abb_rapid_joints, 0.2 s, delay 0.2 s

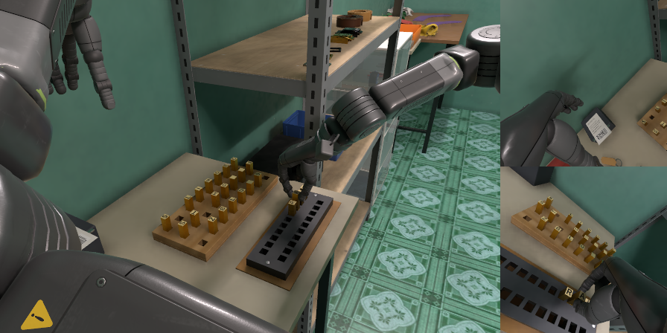R joints 108 51 -107 120 54 -62 71, 504 -161 840, 1 0 -100, 98 19 1, 2, tips 15 34 124, 16 57 125, 7 45 63, -10 43 56, -22 42 51. L joints 116 27 -67 72 69 -97 40, 620 161 1133, 0 0 -100, -100 0 0, 96, tips 15 12 123, 21 -106 124, 4 -106 125, -13 -107 122, -28 -104 102. Torso joints 191. Base. Camera 139 345 1283, 60 -61 -51, -73 -68 -5
T_ROB_R: MoveAbsJ [108.0,50.6,-107.0,120.3,53.9,-61.9,70.9], vmax, fine, tool0;
T_ROB_R: g_MoveTo 2.0;
T_ROB_R: Set_thumb [15.2,33.9,124.2];
T_ROB_R: Set_index [16.3,56.9,125.3];
T_ROB_R: Set_middle [6.6,44.8,62.6];
T_ROB_R: Set_ring [-10.5,42.5,55.8];
T_ROB_R: Set_little [-22.2,42.1,50.9];
T_ROB_L: MoveAbsJ [115.7,27.0,-66.6,72.0,68.7,-97.2,40.0], vmax, fine, tool0;
T_ROB_L: g_MoveTo 96.0;
T_ROB_L: Set_thumb [15.1,12.0,123.1];
T_ROB_L: Set_index [21.1,-105.7,124.2];
T_ROB_L: Set_middle [4.0,-106.2,125.3];
T_ROB_L: Set_ring [-12.5,-106.9,121.5];
T_ROB_L: Set_little [-28.1,-104.4,102.2];
Set_torso [191.3];
Set_base [0.0,0.0,0.0];

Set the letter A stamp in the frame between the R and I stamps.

T_ROB_R: MoveAbsJ [106.9,50.5,-107.2,120.1,52.6,-61.5,71.4], vmax, fine, tool0;
T_ROB_R: g_MoveTo 0.0;
T_ROB_R: Set_thumb [16.8,44.9,121.1];
T_ROB_R: Set_index [17.9,46.4,121.6];
T_ROB_R: Set_middle [6.6,44.8,62.4];
T_ROB_R: Set_ring [-10.6,42.7,55.5];
T_ROB_R: Set_little [-21.5,41.3,50.7];
